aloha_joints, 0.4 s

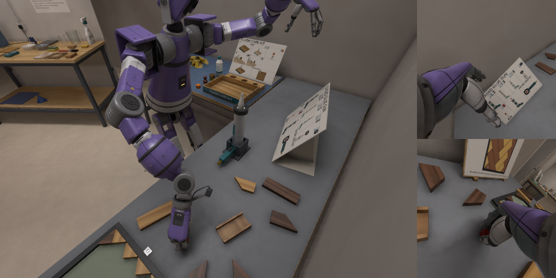R joints 92 48 -123 63 -126 49 -73, 539 -467 840, 0 0 -100, 49 -87 0, 13, tips 15 32 125, 24 60 126, 6 61 126, -10 40 66. L joints 106 58 -42 99 74 -109 30, 464 321 1334, 0 0 -100, -100 0 0, 96, tips 15 12 123, 21 -106 124, 4 -106 125, -13 -107 122. Torso joints 508. Base. Camera 789 -593 1546, -52 53 -67, 74 68 -3
[1.853, 1.019, -0.726, 1.720, 1.293, -1.901, 0.519, 1.00, 0.015, 0.012, 0.123, 0.021, -0.106, 0.124, 0.004, -0.106, 0.125, -0.013, -0.107, 0.122, 1.611, 0.829, -2.139, 1.095, -2.203, 0.859, -1.277, 0.14, 0.015, 0.032, 0.125, 0.024, 0.060, 0.126, 0.006, 0.061, 0.126, -0.010, 0.040, 0.066, 0.508, 0.000, 0.000, 0.000]

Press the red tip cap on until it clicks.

[1.853, 1.019, -0.725, 1.721, 1.294, -1.901, 0.520, 1.00, 0.015, 0.012, 0.123, 0.021, -0.106, 0.124, 0.004, -0.106, 0.125, -0.013, -0.107, 0.122, 1.631, 0.845, -2.138, 1.123, -2.204, 0.875, -1.281, 0.00, 0.016, 0.048, 0.119, 0.023, 0.053, 0.122, 0.005, 0.053, 0.122, -0.010, 0.040, 0.061, 0.508, 0.000, 0.000, 0.000]
